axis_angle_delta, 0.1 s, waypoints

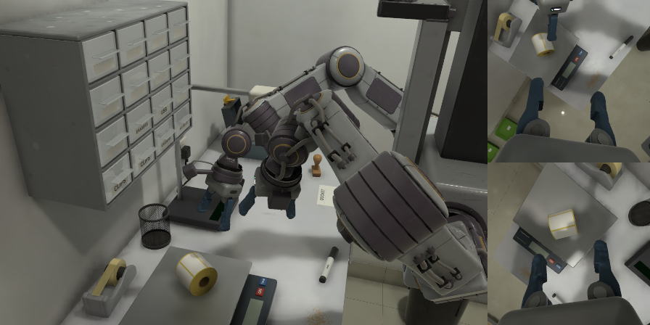R 467 23 211, 20 28 -94, 81 -59 0, 72. L 328 118 321, 23 -29 -93, -93 -36 -12, 72. Base. Camera 204 747 754, 23 -85 -47, -96 -27 2

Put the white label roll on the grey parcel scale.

done
